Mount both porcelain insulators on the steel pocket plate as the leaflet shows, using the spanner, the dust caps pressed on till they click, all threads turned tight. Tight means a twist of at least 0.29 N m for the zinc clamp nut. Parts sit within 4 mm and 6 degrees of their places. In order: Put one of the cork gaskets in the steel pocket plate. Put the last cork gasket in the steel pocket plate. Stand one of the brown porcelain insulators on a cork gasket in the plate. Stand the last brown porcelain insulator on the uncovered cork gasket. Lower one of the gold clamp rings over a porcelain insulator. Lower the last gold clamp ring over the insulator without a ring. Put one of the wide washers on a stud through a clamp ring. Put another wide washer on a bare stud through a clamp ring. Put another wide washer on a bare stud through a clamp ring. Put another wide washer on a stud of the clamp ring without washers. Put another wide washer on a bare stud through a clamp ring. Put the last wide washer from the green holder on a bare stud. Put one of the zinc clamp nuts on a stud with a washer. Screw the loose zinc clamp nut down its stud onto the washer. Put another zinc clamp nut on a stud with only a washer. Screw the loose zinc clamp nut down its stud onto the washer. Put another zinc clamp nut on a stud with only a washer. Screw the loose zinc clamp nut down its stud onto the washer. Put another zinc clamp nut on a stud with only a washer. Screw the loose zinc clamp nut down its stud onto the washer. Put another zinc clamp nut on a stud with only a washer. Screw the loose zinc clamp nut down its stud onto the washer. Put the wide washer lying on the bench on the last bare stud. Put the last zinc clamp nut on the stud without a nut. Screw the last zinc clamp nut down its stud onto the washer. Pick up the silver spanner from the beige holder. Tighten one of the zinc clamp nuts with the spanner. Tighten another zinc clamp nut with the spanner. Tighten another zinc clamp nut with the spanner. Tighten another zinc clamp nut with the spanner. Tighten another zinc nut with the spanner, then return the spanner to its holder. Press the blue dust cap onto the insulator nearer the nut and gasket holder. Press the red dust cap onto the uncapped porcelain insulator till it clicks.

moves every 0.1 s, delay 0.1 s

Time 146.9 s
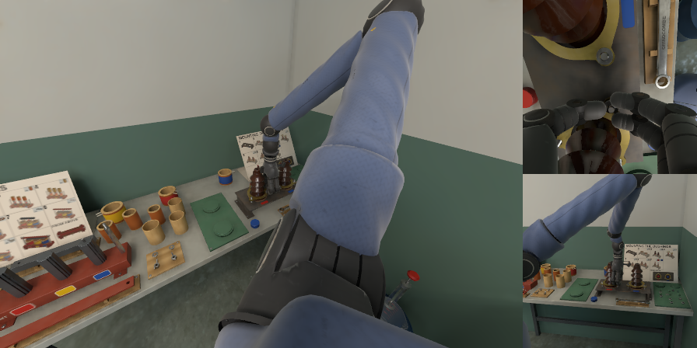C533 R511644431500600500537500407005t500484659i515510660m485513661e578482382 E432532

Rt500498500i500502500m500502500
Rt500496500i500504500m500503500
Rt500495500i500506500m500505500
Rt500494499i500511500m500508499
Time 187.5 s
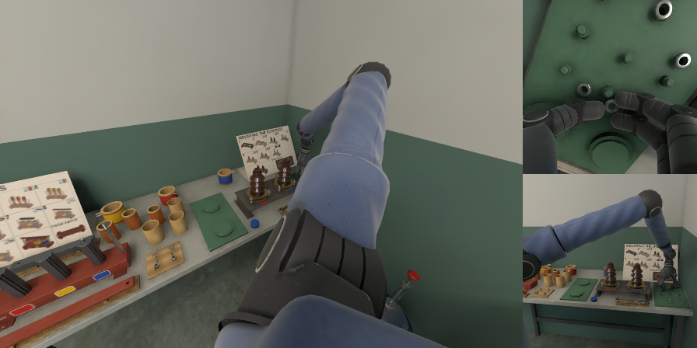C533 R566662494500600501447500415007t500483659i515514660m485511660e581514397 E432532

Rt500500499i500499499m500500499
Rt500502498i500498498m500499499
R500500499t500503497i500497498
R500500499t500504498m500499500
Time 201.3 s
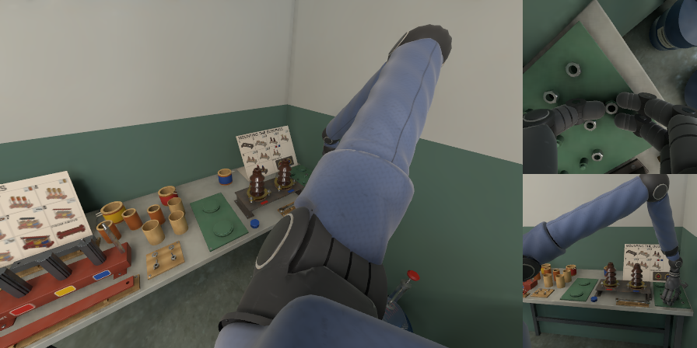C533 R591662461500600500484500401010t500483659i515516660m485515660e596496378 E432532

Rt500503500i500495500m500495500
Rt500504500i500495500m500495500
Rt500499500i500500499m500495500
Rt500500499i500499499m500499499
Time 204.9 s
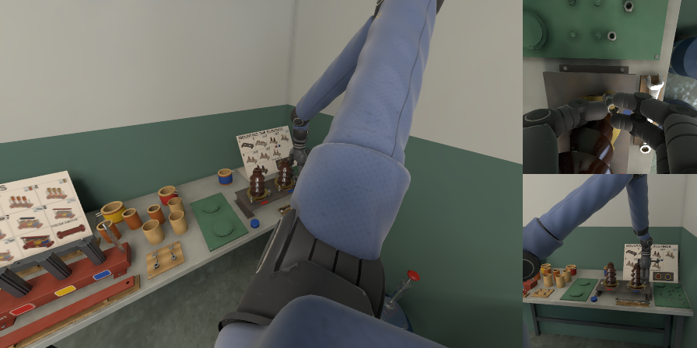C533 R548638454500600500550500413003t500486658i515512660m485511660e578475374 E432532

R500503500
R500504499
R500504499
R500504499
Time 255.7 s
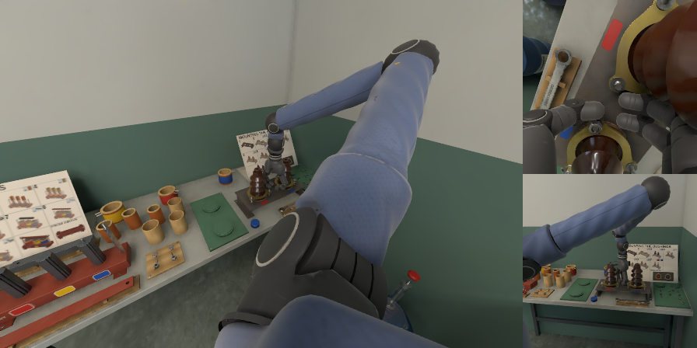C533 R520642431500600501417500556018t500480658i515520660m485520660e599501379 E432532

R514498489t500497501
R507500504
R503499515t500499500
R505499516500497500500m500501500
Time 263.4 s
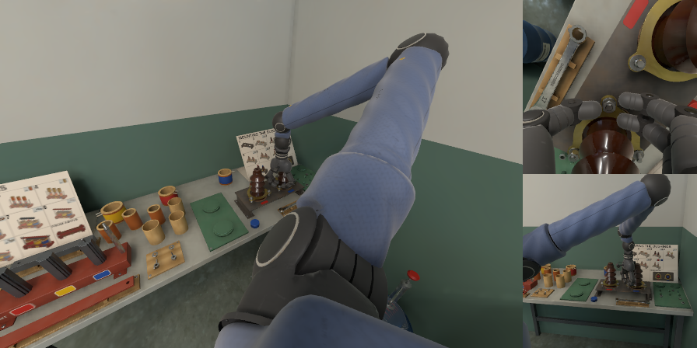C533 R524643441501600502412500547020t500478659i515521660m485521660e597500380 E432532

R493499494498501502500
R489500491498505501500
R484500493499508500500t500503500
R482501499t500505499
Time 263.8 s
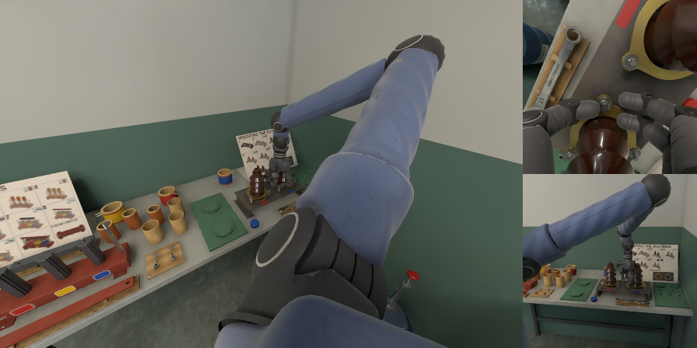C533 R520642440501600501415500553026t500472661i515521660m485521660e596502382 E432532

R483502504t500508498
R485501499500501501500t500512496
R491500490500502501500t500514495
R505501479t500506497
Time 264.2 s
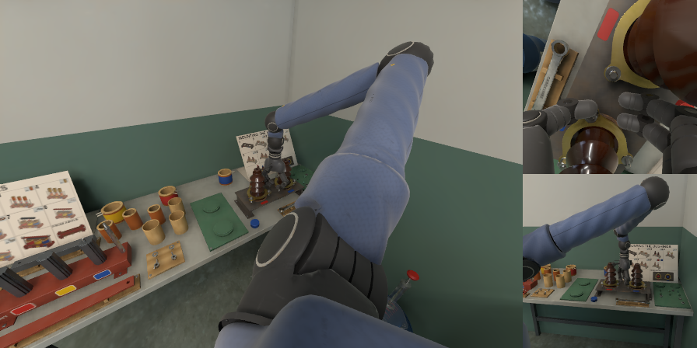C533 R516643439500600500417500556019t500479659i515521660m485521660e595504384 E432532

R518498473t500499500
R520496478t500496501
R515497488i500499499
R507499503
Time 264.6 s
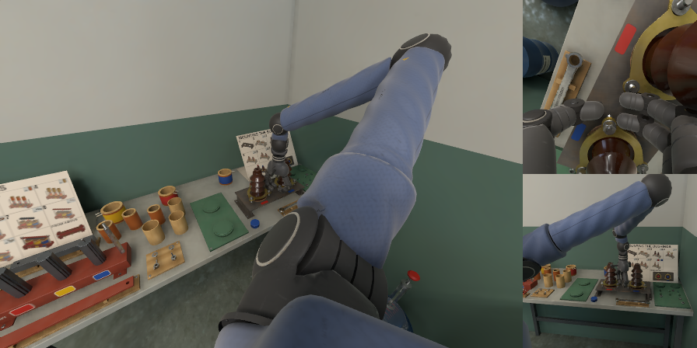C533 R522643431500600501417500556019t500479658i515521661m485521660e600499377 E432532

R503500514
R505500516500497499500
R511499516500494499500
R506499512500494500500
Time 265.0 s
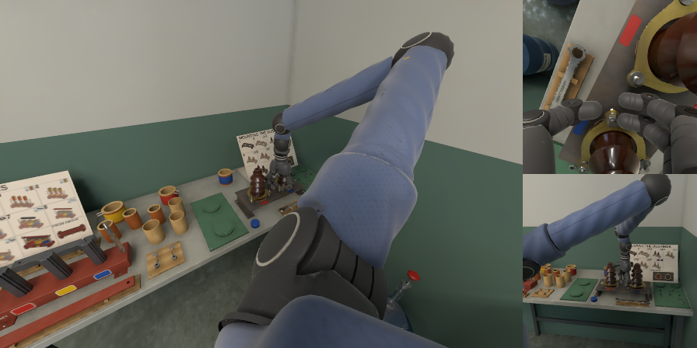C533 R524643436500600500415500553021t500478658i515520660m485522660e599499378 E432532

R500498509500495500500
R498498504
hold
R499498499501500500500
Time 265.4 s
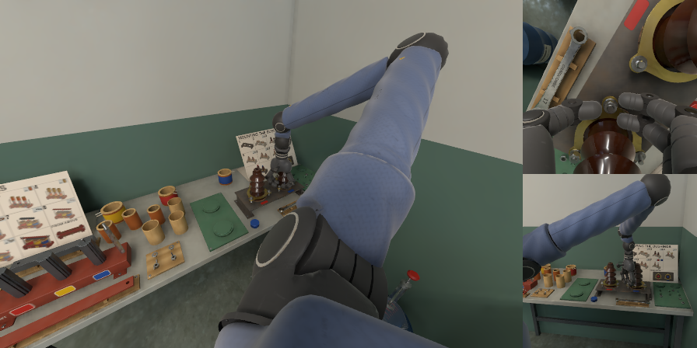C533 R525643439500600500412500548020t500478658i515520660m485521660e598500379 E432532

R500498499
Rt500498500i500502500m500502500
R500494499
R500487499
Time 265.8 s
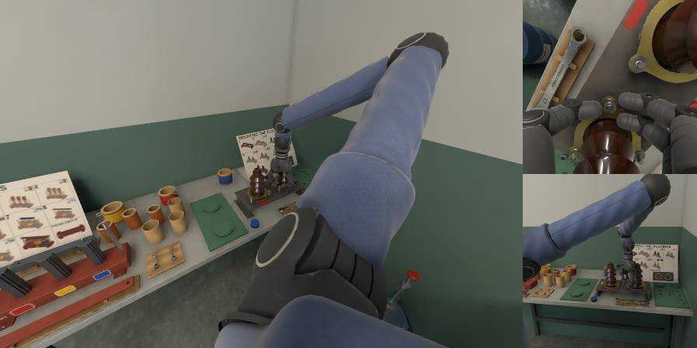C533 R524642439500600500412500548022t500477658i515522660m485522660e598499379 E432532

R499474496
R498461492
R498447488500501500500
R497438486500502500500
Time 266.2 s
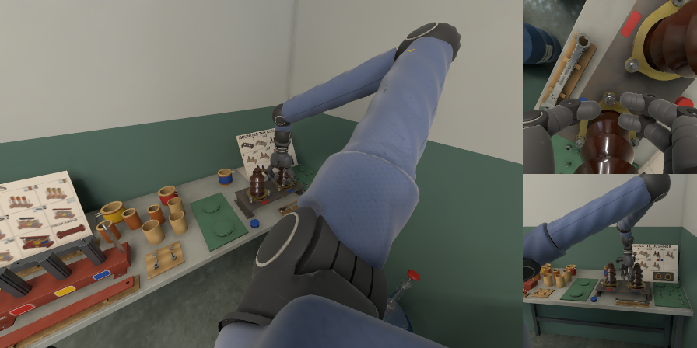C533 R524626437500600501412500548024t500476658i515522660m485522660e600491371 E432532

R500436489499502500500
R506440497499502500500
R521457517499502500500
R535478537499502500500
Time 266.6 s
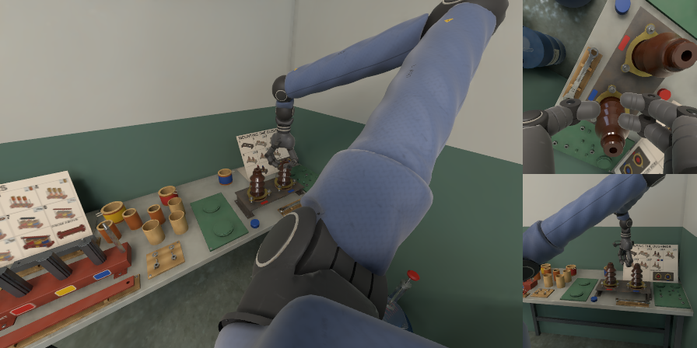C532 R526603436500600501414499551024t500476658i515522660m485523660e602481362 E432532

R542492548499502501500
R543498550500502500500
R542507548501502499500
R538518544501502499500
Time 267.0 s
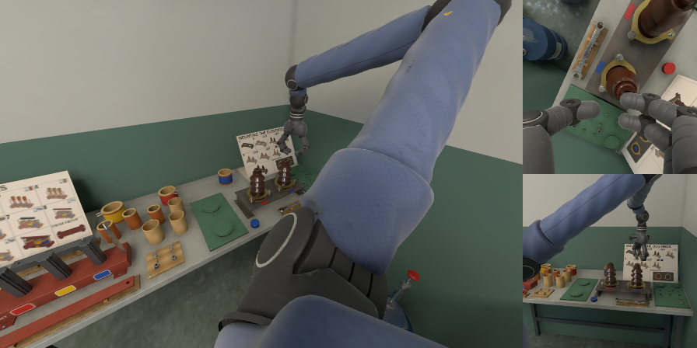C533 R546602459499600499416500554024t500476658i515522660m485523660e598482365 E432532

R534532539501502499500
R529544535502502499500
R527550533502502499500
R526550531
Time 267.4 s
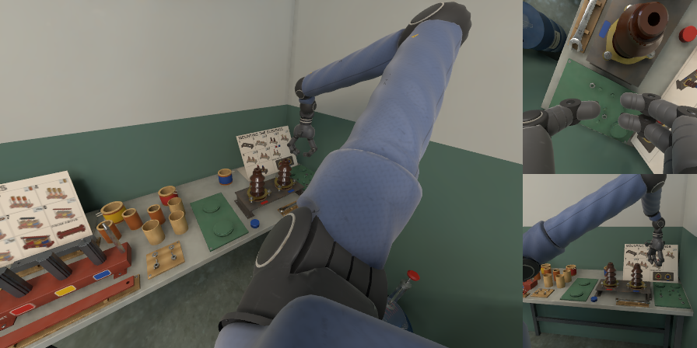C533 R558617474499600499417500556024t500476658i515522660m485523660e596494377 E432532

R526551530502502499500
R526550530
R526550530501502499500
R524548529501502499500
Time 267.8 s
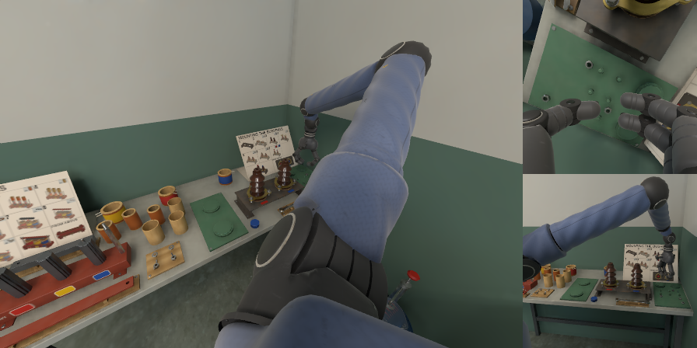C533 R571643490499600499419500559024t500476658i515522660m485523660e591509389 E432532

R518537522
R512524514502501499500
R506510506
hold
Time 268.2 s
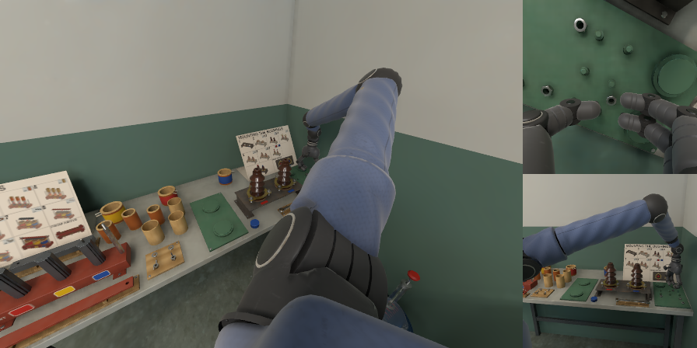C533 R577655497500600499420500560024t500476658i515522660m485523660e588519394 E432532

hold
hold
hold
hold
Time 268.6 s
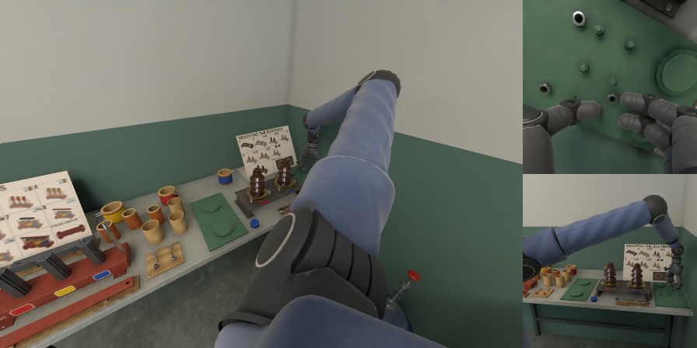C533 R577655497500600500420500560024t500476658i515522660m485523660e588519394 E432532

R500499499
hold
R499499499
hold
hold
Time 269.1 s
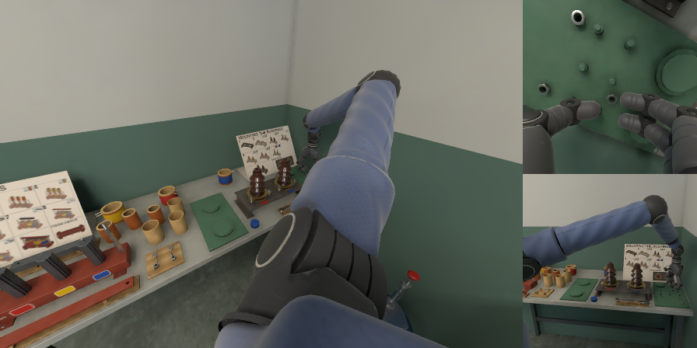C533 R576655497500600500420500560024t500476658i515522660m485523660e588519394 E432532

hold
R500499498
R499501498500499500500
R498503499
R498504499
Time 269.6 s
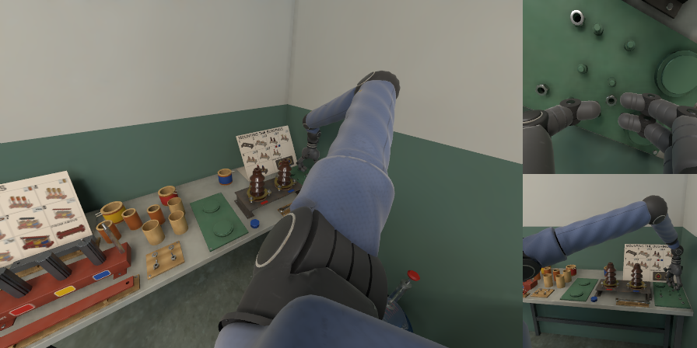C533 R576656497500600500419500559024t500476658i515522660m485523660e588520395 E432532

R499504498
R500503498
R500503499
R500504499
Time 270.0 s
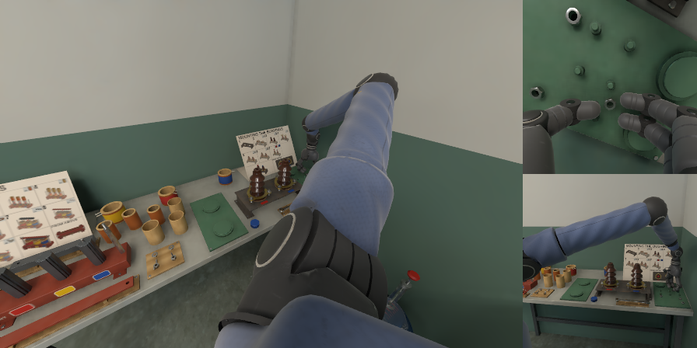C533 R576659497500600500419500559024t500476658i515522660m485523660e588521395 E432532

R500504498500499500500
R500504498
R500504499
R500504499
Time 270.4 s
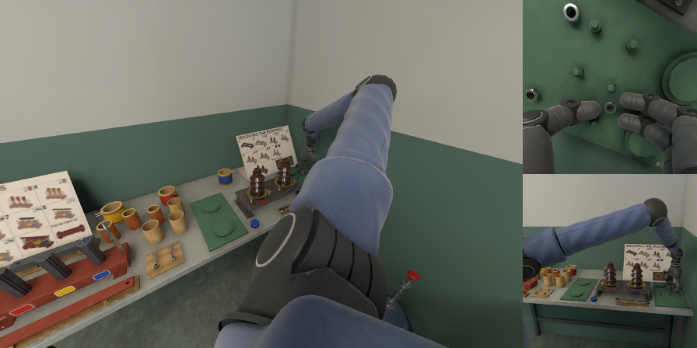C533 R576661497500600500419500558024t500476658i515522660m485523660e588522396 E432532

R500504499
R500503499
R500498499
hold
hold
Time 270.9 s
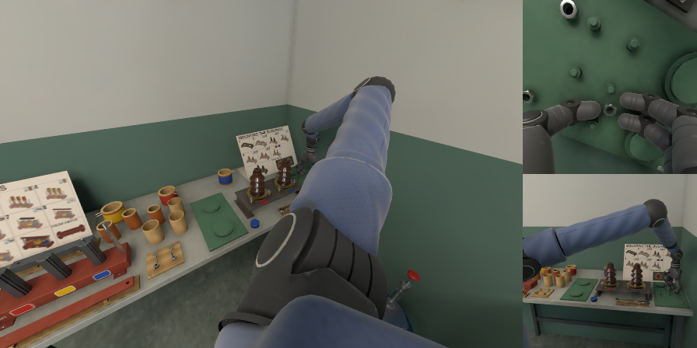C533 R576662497500600500419500558023t500476658i515522660m485522660e588523396 E432532

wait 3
Rt500502500i500499500m500499500
Rt500506500i500495500m500495500
R500499498
Ri500495500m500495500
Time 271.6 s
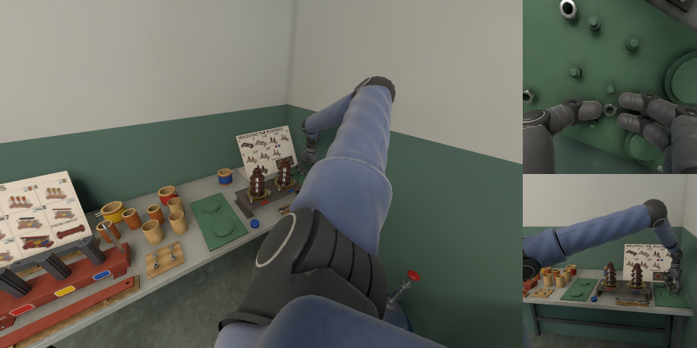C533 R576662497500600500419500558014t500481658i515518660m485518660e588523396 E432532

R500499499t500503500i500495500m500495500
R500500499i500495500m500495500
Rt500503500i500495500m500495500
Rt500498500i500495500m500501500
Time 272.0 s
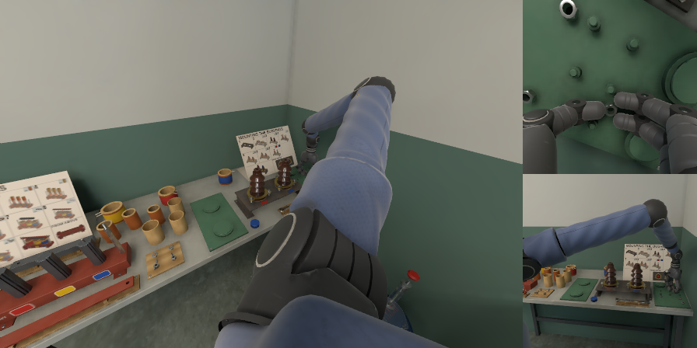C533 R576662497500600500419500558009t500483658i515513660m485515660e588523396 E432532

Ri500495500m500501500
Ri500495500
R500499499t500501500i500501500m500499500
Rt500504499i500500499m500497499
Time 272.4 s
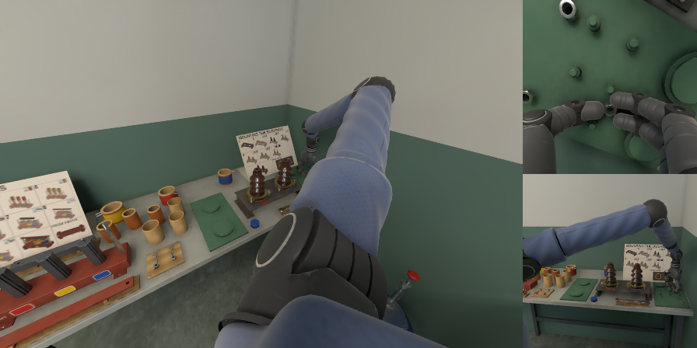C533 R576663497500600500419500558008t500482658i515509660m485515660e588523396 E432532

hold
Ri500499499
R500500498
Ri500499500m500496499
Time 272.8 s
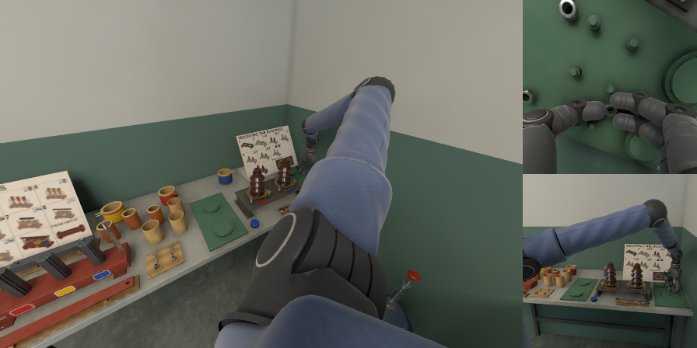C533 R576663497500600500419500558007t500483658i515509659m485515660e588523396 E432532

Rm500497499
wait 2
R500494498
R499490498500498500500
R496485496500490500500
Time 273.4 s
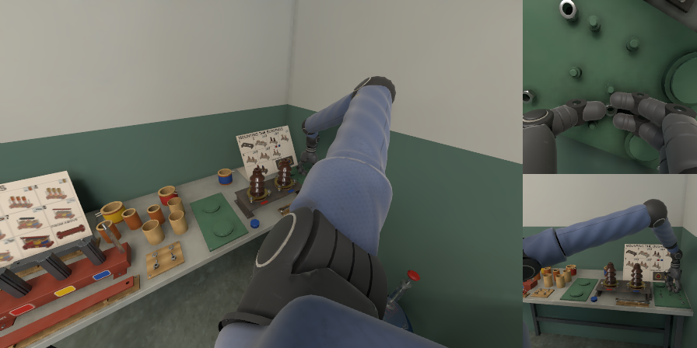C533 R576661497500600500419500558006t500484658i515509659m485516660e588522396 E432532

R492482494500479500500t500502500m500496499
R487483491501466500500
R483487489501456500500i500499499m500495498
R482490489500453500500t500503499
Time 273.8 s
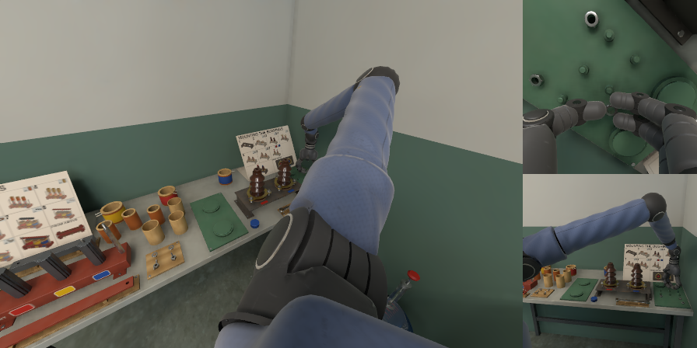C533 R571655494500600501402500521006t500484658i515509659m485515661e585512394 E432532

R482490490500453500500i500499500
R482491489500453500500
R482490488500452500500
R482489488500452500500
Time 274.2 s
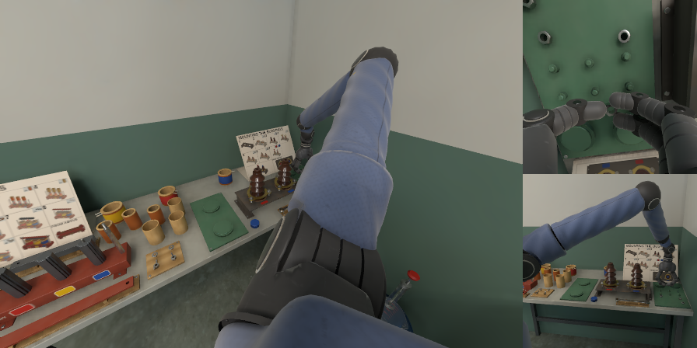C533 R563652490500600500414500450005t500484659i515508659m485515661e577501393 E432532

R482489488500452500500
R482490489500451501500
R483491489500452501500
R483490489500452500500
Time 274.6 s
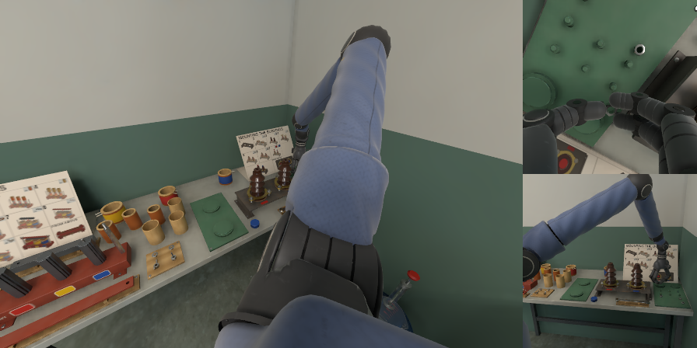C533 R556648485500600500472500404005t500484659i515508659m485515661e566490392 E432532

R482490488500452500500
R482490488500453501500
R482490488500453501500
R483490488500452501500
